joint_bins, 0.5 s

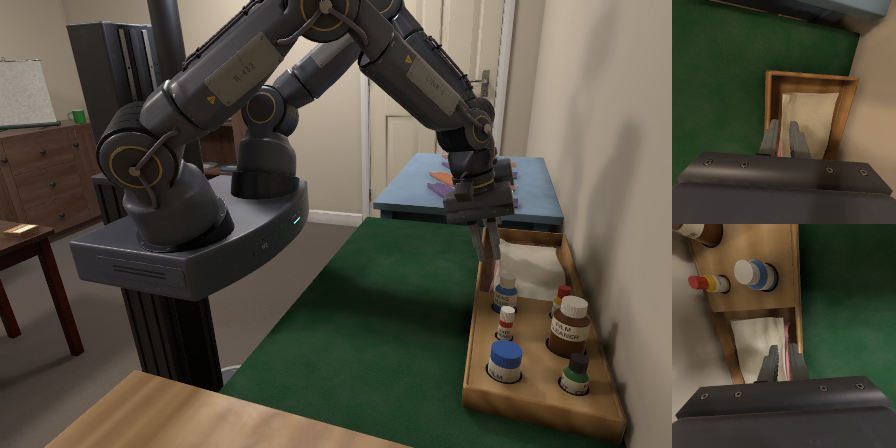R joints -27 63 -1 77 -38 41 -36, 572 36 81, 26 -1 -96, -96 2 -26, 15. L joints 7 47 7 91 -47 33 -58, 575 212 81, 26 -1 -96, 96 -2 26, 15. Torso joints 513. Base. Camera 559 -694 418, -33 87 -37, 94 34 -4

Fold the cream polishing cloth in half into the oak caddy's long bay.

121 90 144 161 147 160 128 35 132 85 144 160 155 169 114 35 128 128 128 128
